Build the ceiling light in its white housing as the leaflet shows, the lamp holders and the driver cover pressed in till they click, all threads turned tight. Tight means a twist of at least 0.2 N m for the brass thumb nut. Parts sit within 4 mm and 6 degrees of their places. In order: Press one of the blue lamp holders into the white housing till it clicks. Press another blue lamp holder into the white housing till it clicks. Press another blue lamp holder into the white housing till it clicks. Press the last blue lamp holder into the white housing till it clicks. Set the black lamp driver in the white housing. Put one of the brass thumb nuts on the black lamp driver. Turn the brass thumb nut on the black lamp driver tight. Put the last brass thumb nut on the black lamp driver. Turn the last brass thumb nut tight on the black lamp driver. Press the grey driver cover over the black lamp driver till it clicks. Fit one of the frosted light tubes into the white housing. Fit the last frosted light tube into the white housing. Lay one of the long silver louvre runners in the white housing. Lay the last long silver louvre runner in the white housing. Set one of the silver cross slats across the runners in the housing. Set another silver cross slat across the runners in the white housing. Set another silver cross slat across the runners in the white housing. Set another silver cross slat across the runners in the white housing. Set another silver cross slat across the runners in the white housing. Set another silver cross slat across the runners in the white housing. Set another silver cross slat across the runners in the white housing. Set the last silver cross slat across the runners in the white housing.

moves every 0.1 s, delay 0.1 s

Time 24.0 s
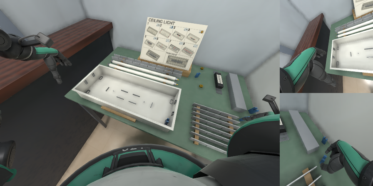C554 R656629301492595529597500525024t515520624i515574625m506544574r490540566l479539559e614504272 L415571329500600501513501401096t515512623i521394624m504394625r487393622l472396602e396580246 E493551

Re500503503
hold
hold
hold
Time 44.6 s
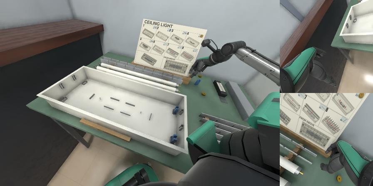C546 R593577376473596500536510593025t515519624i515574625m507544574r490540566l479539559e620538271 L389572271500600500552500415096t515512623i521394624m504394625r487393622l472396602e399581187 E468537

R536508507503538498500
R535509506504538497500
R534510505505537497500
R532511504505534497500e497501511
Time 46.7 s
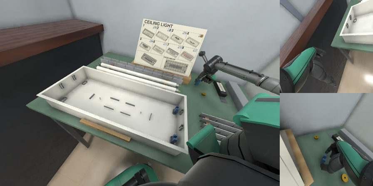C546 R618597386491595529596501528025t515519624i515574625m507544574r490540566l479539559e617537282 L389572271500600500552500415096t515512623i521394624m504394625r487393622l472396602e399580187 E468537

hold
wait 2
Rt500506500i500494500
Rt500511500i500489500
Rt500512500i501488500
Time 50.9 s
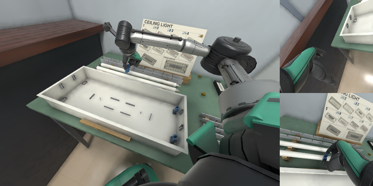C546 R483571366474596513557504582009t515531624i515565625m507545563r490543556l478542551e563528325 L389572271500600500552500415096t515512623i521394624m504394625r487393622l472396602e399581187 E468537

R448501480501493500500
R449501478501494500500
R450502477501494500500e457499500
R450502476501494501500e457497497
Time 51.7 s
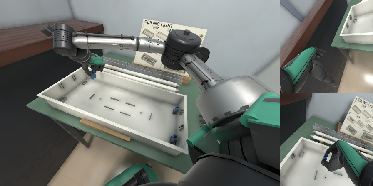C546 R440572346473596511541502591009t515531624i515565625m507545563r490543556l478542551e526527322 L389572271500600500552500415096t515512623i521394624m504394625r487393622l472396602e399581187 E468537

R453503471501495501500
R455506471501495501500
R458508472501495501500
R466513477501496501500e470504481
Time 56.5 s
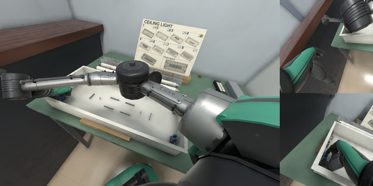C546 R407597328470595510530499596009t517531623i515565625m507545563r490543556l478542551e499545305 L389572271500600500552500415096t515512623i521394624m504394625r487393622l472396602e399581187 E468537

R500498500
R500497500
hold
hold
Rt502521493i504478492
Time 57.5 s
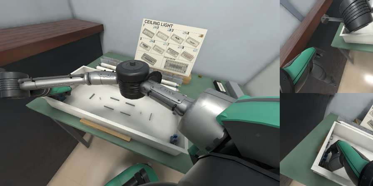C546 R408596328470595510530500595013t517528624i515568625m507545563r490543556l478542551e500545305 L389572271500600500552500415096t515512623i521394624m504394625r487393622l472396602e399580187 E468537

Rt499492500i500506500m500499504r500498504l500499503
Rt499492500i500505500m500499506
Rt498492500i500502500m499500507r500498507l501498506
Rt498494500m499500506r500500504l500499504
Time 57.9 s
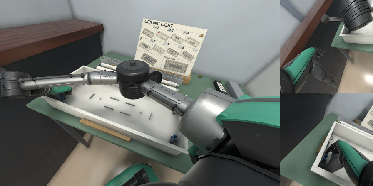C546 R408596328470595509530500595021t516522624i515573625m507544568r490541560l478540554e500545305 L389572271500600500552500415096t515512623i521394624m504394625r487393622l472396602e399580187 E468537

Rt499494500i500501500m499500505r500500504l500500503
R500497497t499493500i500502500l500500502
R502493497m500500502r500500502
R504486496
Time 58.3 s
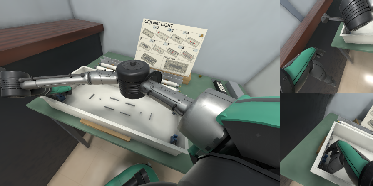C546 R408595328470595509530500595027t514517624i515574625m506544573r490541564l478540558e500544306 L389572271500600500552500415096t515512623i521394624m504394625r487393622l472396602e399580187 E468537

R507478496t500497501r500499501l501500501
R511469497t500499501m500500501r500499501e509484510
R516463500500501500500t501502500e514481513
R524465505499502500500t501504500l500499501e520483516
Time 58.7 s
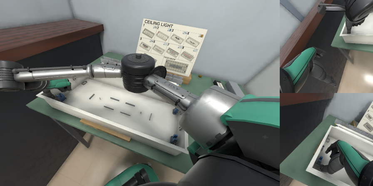C546 R413584327470595510530500595029t514515625i515574625m506543574r490540565l479540559e504539310 L389572271500600500552500415096t515512623i521394624m504394625r487393622l472396602e399580187 E468537

R533473511498503501500t501504500e530489521
R541483517498504501500
R547491522497505501500
R550496524496505502500
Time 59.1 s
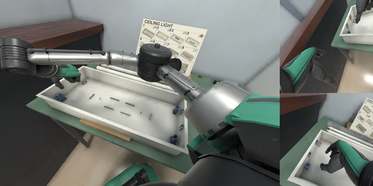C546 R428575333468594509535503594025t515519625i515575625m506543574r490540566l479539560e518536319 L389572271500600500552500415096t515512623i521394624m504394625r487393622l472396602e399580187 E468537

R551497524496505502500e550502518
R552497523497506502500e550500514
R553498521497507502500e551500510
R553499519497508502500
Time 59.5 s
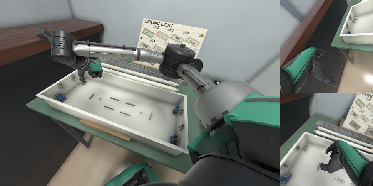C546 R449574343465593507542509590025t515519625i515575625m506543574r490540566l479539560e539537325 L389572271500600500552500415096t515512623i521394624m504394625r487393622l472396602e399580187 E468537

R554499516497508501500
R554498515497508501500
R554498515498508501500e549499495
R554499514498509501500e548497492
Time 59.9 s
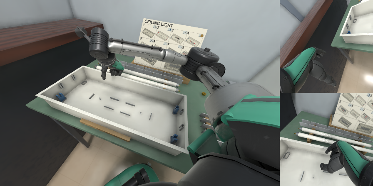C546 R472574350464593508552513584025t515519625i515575625m506543574r490540566l479539560e560538325 L389572271500600500552500415096t515512623i521394624m504394625r487393622l472396602e399580187 E468537

R554499512498509501500
R555500510498510501500
R555499508498511501500
R555499507499512500500
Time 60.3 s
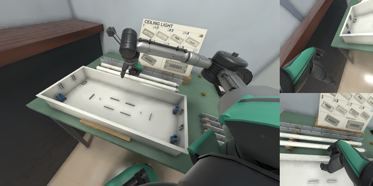C546 R495573355463592511563516576025t515519625i515575625m506543574r490540566l479539560e580538319 L389572271500600500552500415096t515512623i521394624m504394625r487393622l472396602e399581187 E468537

R554500506499512500500
R554500505498512500500
R555500504498512500500
R555500502498513500500
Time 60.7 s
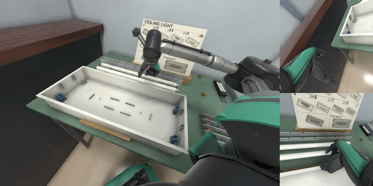C546 R518574357464592516575518563025t515519625i515575625m506543574r490540566l479539560e596536309 L389572271500600500552500415096t515512623i521394624m504394625r487393622l472396602e399580187 E468537

R555500501499514499500
R554500499498515499500
R554500498498516499500
R554501497498516498500
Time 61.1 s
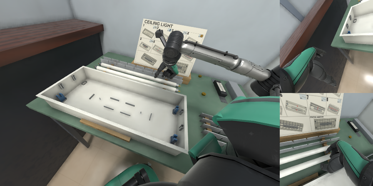C546 R541574357469593521587519545025t515519625i515575625m506543574r490540566l479539560e608534297 L389572271500600500552500415096t515512623i521394624m504394625r487393622l472396602e399580187 E468537

R554501496498516498500
R554501495498517498500e517498472
R553500494497518498500
R552501492497519498500
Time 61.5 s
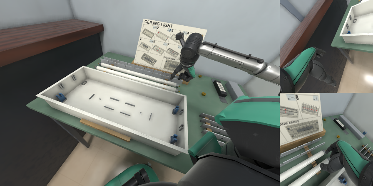C546 R563574356476594525596518522025t515519625i515575625m506543574r490540566l479539560e616532285 L389572271500600500552500415096t515512623i521394624m504394625r487393622l472396602e399581187 E468537

R552502490496519497500
R552501490497519497500
R551501490497519497500
R550501489496519498500
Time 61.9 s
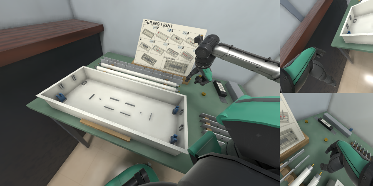C546 R586575352486596526599516494025t515519625i515575625m506543574r490540566l479539560e619530275 L389572271500600500552500415096t515512623i521394624m504394625r487393622l472396602e399581187 E468537

R549502488496519498500
R547502487496519498500e503488484
R545502486496519497500e501480487
R544502485496520497500e499477490
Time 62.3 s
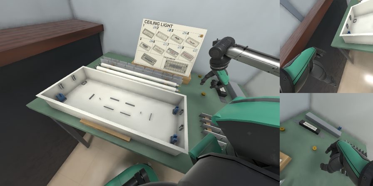C546 R606576346495597522594512467025t515519625i515575625m506543574r490540566l479539560e621525268 L389572271500600500552500415096t515512623i521394624m504394625r487393622l472396602e399581187 E468537

R545502485497520498500e498477491
R544502485497519498500e498482492
R543501484497519498500
R542503482497519498500e498489495
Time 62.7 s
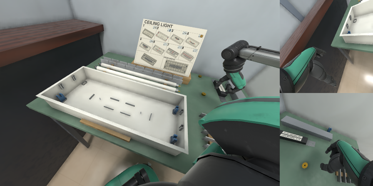C546 R625578340503598518581508441025t515519625i515575625m506543574r490540566l479539560e620518265 L389572271500600500552500415096t515512623i521394624m504394625r487393622l472396602e399581187 E468537

R541503481498519498500e497487496
R541503480499519497500
R540503480499519497500
R540503480498519497500
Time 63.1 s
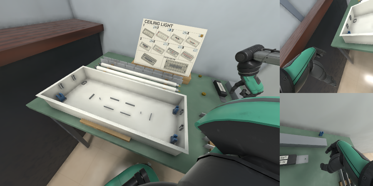C546 R642579332511598514562504421025t515519625i515575625m506543574r490540566l479539560e619514263 L389572271500600500552500415096t515512623i521394624m504394625r487393622l472396602e399580187 E468537

R539503480498519497500
R538504480499519496500
R536504479500519495500
R534504479501519495500
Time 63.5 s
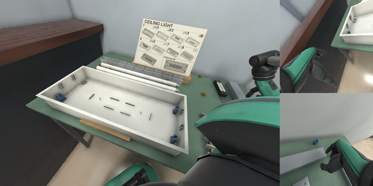C546 R659581323518598508538501407025t515519625i515575625m506543574r490540566l479539560e619515264 L389572271500600500552500415096t515512623i521394624m504394625r487393622l472396602e399580187 E468537

R534504479501519494500
R533505480501518494500
R532505480500517494500
R526503484500514495500
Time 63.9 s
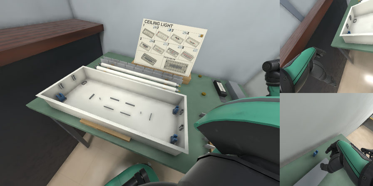C546 R673583315527596503512500401025t515519625i515575625m506543574r490540566l479539560e620517266 L389572271500600500552500415096t515512623i521394624m504394625r487393622l472396602e399580187 E468537

R518501489500509496500
R509500494500505498500
R503500497
hold
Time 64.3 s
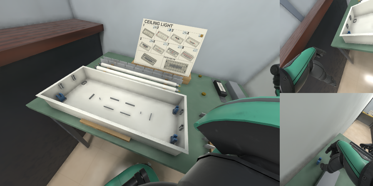C546 R678583312530595500502500400025t515519625i515575625m506543574r490540566l479539560e619518268 L389572271500600500552500415096t515512623i521394624m504394625r487393622l472396602e399580187 E468537

R500500500
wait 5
R500500501
hold
R500500501
hold
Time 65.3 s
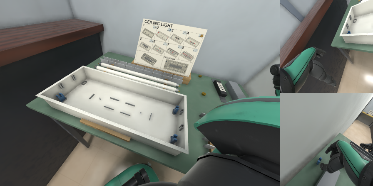C546 R678584312531595500503500400025t515519625i515575625m506543574r490540566l479539560e619519268 L389572271500600500552500415096t515512623i521394624m504394625r487393622l472396602e399580187 E468537

hold
R501503499
R501508499
R503514499
R504519498501500499500
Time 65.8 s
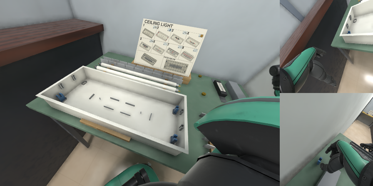C546 R679586312531595500503500400025t515519625i515575625m506543574r490540566l479539560e620520269 L389572271500600500552500415096t515512623i521394624m504394625r487393622l472396602e399580187 E468537

R505521497
R505520498
R505516499
R504513500
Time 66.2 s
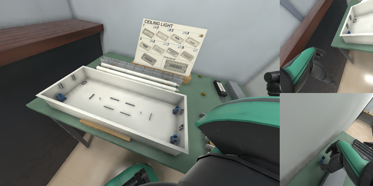C546 R681595311531595501503500400025t515519625i515575625m506543574r490540566l479539560e620522271 L389572271500600500552500415096t515512623i521394624m504394625r487393622l472396602e399580187 E468537

R502509500
R501505500
hold
hold
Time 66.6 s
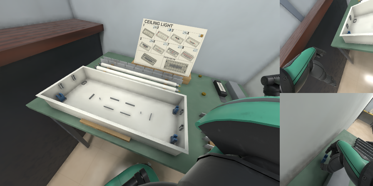C546 R682598311531595501503500400025t515519625i515575625m506543574r490540566l479539560e619524272 L389572271500600500552500415096t515512623i521394624m504394625r487393622l472396602e399580187 E468537

R500500500
hold
Rt500503500i500497500
Rt500508500i500492500
Rt500512500i500488500
Rt500509500
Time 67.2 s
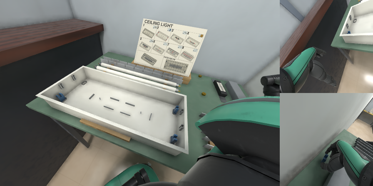C546 R682598311531595501503500400014t515526625i515568626m506543574r490540566l479539560e619524273 L389572271500600500552500415096t515512623i521394624m504394625r487393622l472396602e399580187 E468537

Rt500512497i501489497m500500499r500500499l500500499
Rt502526490i504474490m500500497r500500497l501500498
Rt505540480i508462479l501500497
Rt505541479i508461478m500500497r500500497
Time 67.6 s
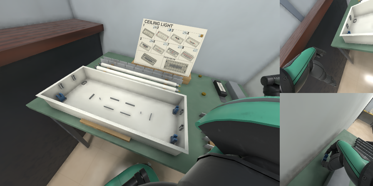C546 R682598311531595501503500400009t515530624i515565625m506544572r491540563l479539558e619524273 L389572271500600500552500415096t515512623i521394624m504394625r487393622l472396602e399580187 E468537

R500499499t506541479i509459477m500500497r500500497l501500497
R499495499m500500497
R497489500500499500500m500500497r500500497l500500498
R494480502500498500500i508459478m500500497r499500497l500500498
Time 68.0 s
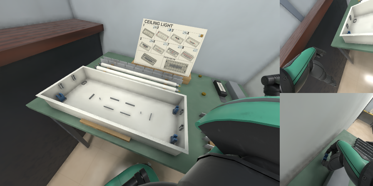C546 R681596311531595501503500400008t515531624i515565625m506544568r491540560l479539555e619523271 L389572271500600500552500415096t515512623i521394624m504394625r487393622l472396602e399580187 E468537

R489472504500497501500t505538481i508460479m500500497l500500498
R484464509501493501500e501486484
R481460515501488501500t505537482i507461480m500500497r500501499l500501499e500486483
R478461519501485502500
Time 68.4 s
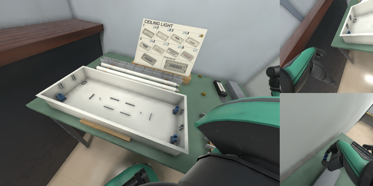C546 R675582315530595505513501401008t515531624i516565625m506544565r490540558l479539553e620517265 L389572271500600500552500415096t515512623i521394624m504394625r487393622l472396602e399580187 E468537

R476465522501483502500t505536483i507462481m500501498r500501499l500501499
R475474523502481502500r500501499l500501499
R475484524502481502500m500501499r500501499
R473492524502481502500i507463481r500501499l500501499
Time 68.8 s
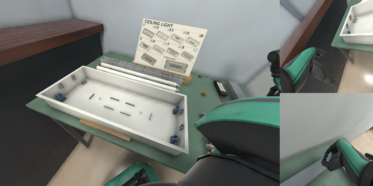C546 R665570324525596515538504408009t515531624i515565625m506545563r490541557l478541552e619512261 L389572271500600500552500415096t515512623i521394624m504394625r487393622l472396602e399580187 E468537

R472496525502481502500
R469497524502480502500
R466498523502480502500t505535484i507463482r499502499
R464497523502480501500
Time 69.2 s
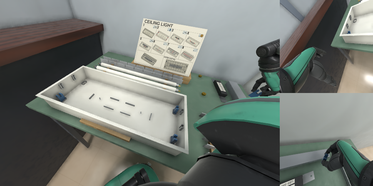C546 R651569335518596523563507422009t515531624i515565625m506545563r490542556l478541551e619511260 L389572271500600500552500415096t515512623i521394624m504394625r487393622l472396602e399580187 E468537

R463497523502481501500
R462497523502481501500
R462498522502481501500
R461498522501480501500
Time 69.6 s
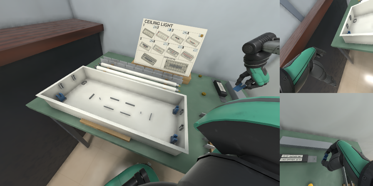C546 R635568344510595530581509443009t515531624i515565625m506545563r489543555l478541551e619511261 L389572271500600500552500415096t515512623i521394624m504394625r487393622l472396602e399580187 E468537

R459498522501480501500t504534484i507464482
R458498521502480501500
R456498521502480501500
R455498521502481501500
